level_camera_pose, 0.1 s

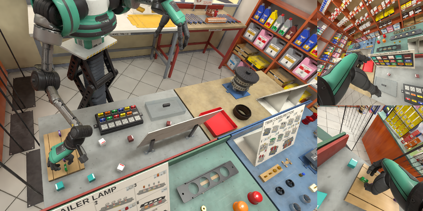R -278 808 298, -1 100 0, -88 -1 -47, 28, tips 15 25 124, 24 68 125, 6 68 125, -10 40 66, -21 39 59. L 102 317 631, 0 100 0, -87 0 49, 96, tips 15 12 123, 21 -106 124, 4 -106 125, -13 -107 122, -28 -104 102. Base. Camera 871, 14 74 66, 98 -19 0
R430702325499600500412499453028t500500500i500500500m500500500r500500500l500500500 L525579408500600500413500549096t500500500i500500500m500500500r500500500l500500500 B500500500

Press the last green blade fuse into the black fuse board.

R430706324499600500411499454021t500504500i500496500m500496500
